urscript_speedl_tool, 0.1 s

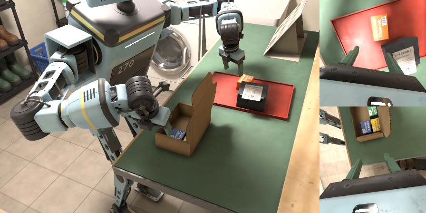R -37 626 737, 18 91 38, 90 0 -44, 65. L 303 708 1229, 20 97 16, 59 1 -81, 77. Base. Camera 1662, -3 59 81, 100 5 0

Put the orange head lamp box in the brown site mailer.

speedl(in_tool([0.000, 0.000, 0.000, 0.00, 0.00, 0.00]), a=5) # right
rq_move(105) # right
speedl(in_tool([0.225, 0.070, 0.043, 0.32, -0.04, -1.15]), a=5) # left
rq_move(77) # left
set_base([0.000, 0.000, 0.00])
